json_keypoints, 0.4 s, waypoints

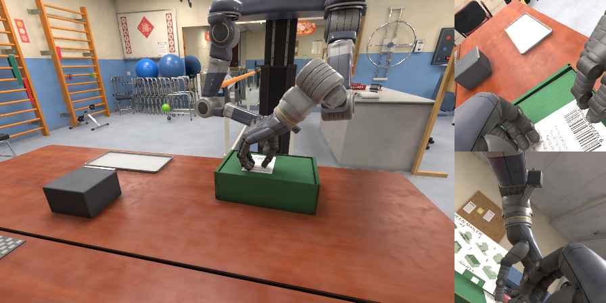R 405 -12 825, 89 -4 -46, 46 -3 89, 15, tips 15 31 124, 23 61 125, 6 61 125, -9 40 66, -21 39 60. L 497 -22 811, -7 -1 -100, 5 100 -1, 16, tips 16 -32 123, 21 -64 125, 4 -63 123, -12 -66 121, -28 -69 109. Base. Camera 1011 24 1052, -90 -22 -38, -24 97 -2
{"right": {"points": [298.7, -6.2, 879.9, 397.0, -11.1, 809.1, 413.2, -12.0, 840.5], "thumb": [14.6, 30.7, 124.4], "index": [23.4, 61.2, 125.3], "middle": [5.8, 60.8, 125.3], "ring": [-9.5, 40.2, 66.0], "little": [-20.9, 38.8, 59.5]}, "left": {"points": [506.3, -20.7, 930.8, 498.3, -3.5, 810.9, 496.4, -39.7, 811.3], "thumb": [16.3, -32.5, 122.9], "index": [20.9, -64.0, 124.6], "middle": [4.3, -63.4, 123.3], "ring": [-11.9, -66.1, 121.5], "little": [-27.8, -68.6, 109.0]}, "base": [0.0, 0.0, 0.000]}

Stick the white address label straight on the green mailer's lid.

{"right": {"points": [300.4, -27.5, 907.3, 388.0, -31.8, 820.9, 416.8, -33.4, 867.6], "thumb": [14.6, 19.0, 124.3], "index": [23.4, 74.2, 125.3], "middle": [5.8, 73.8, 125.3], "ring": [-9.5, 39.8, 65.4], "little": [-20.7, 38.7, 59.5]}, "left": {"points": [506.8, -19.2, 922.1, 497.5, 1.1, 802.5, 495.4, -39.1, 802.6], "thumb": [15.2, -29.8, 123.8], "index": [21.0, -65.3, 125.1], "middle": [3.8, -66.0, 125.1], "ring": [-12.0, -66.9, 121.8], "little": [-27.8, -68.4, 109.0]}, "base": [0.1, -0.1, 0.000]}
